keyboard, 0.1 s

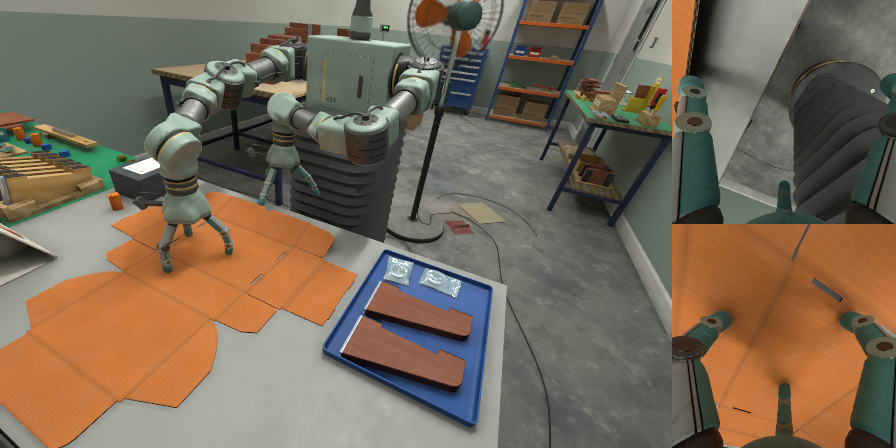R -282 461 567, 0 100 -1, 45 1 89, 129, tips 0 -71 147, 63 39 145, -62 37 146. L -129 454 847, -4 100 -9, -54 5 84, 142, tips 0 104 131, 84 -48 141, -91 -52 132. Base. Camera 476, 4 55 84, 100 -8 0

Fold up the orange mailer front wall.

R> x4 L> a2 r5 s3
